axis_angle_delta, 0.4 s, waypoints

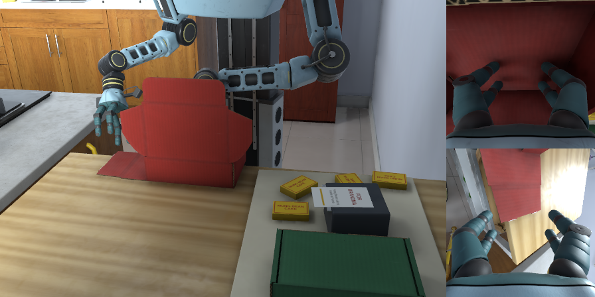R 362 -210 59, 57 35 -74, 78 6 63, 87, tips 18 -52 131, 19 51 131, -19 52 131, -19 -52 131. L 369 83 21, 20 4 -98, -20 98 0, 64, tips 19 40 131, 19 -41 131, -19 -40 131, -19 39 131. Base. Camera 1336 633 616, -80 -41 -44, -44 90 -3

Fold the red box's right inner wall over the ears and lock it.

right position: 0.4 0.2 -2.0; rotation: -0.43 0.57 0.70 0.2; gripper: 8.8; thumb: 0.0 0.0 0.0; index: 0.0 0.0 0.0; middle: 0.0 0.0 0.0; ring: 0.0 0.0 0.0
left position: 0.0 0.0 -0.8; rotation: -0.17 -0.96 0.23 0.8; gripper: 7.2; thumb: 0.1 0.0 0.0; index: 0.0 -0.7 0.0; middle: 0.0 0.0 0.0; ring: 0.0 0.1 0.0
base: 0.0 0.0 0.0
